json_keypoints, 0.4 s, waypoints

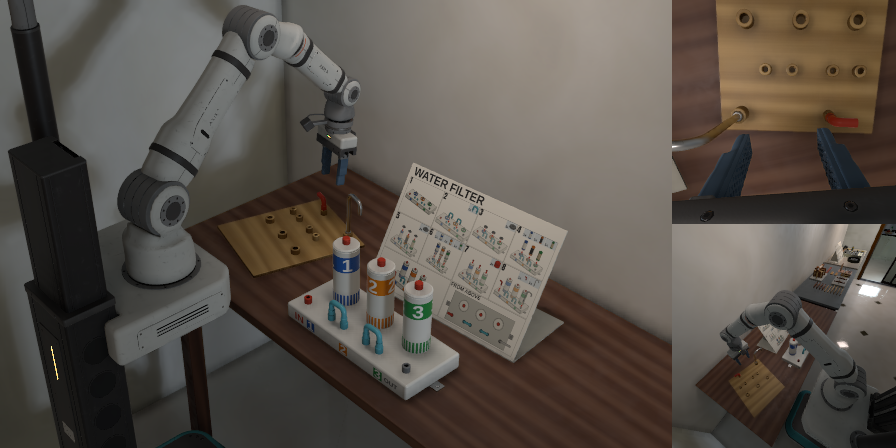R 615 83 163, -13 0 -99, 16 99 -2, 56. Base. Camera -796 -1515 1375, 56 63 -54, 75 -67 0
{"arm": {"points": [631.2, 82.2, 281.5, 608.8, 45.2, 163.3, 621.3, 120.4, 162.0]}, "base": [0.0, 0.0, 0.000]}

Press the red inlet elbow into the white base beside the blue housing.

{"arm": {"points": [661.9, 153.1, 211.6, 634.8, 121.2, 92.9, 659.4, 193.4, 92.4]}, "base": [-0.1, 0.0, 0.000]}
